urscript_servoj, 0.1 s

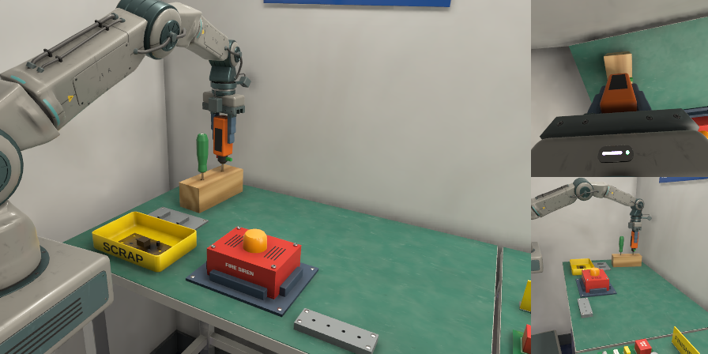R joints 11 59 21 51 -18 73 18, 745 -24 170, 0 0 -100, -20 -98 0, 42. Torso joints 547. Base. Camera -272 -551 486, 87 34 -35, 38 -93 4
servoj([0.1849, 1.0277, 0.3600, 0.8902, -0.3161, 1.2677, 0.3066])
rq_move(158)
set_torso([0.547])
set_base([0.000, 0.000, 0.0000])

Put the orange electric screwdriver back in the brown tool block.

servoj([0.1830, 1.0281, 0.3588, 0.8873, -0.3169, 1.2700, 0.3068])
rq_move(98)
set_base([0.000, 0.000, -0.0001])
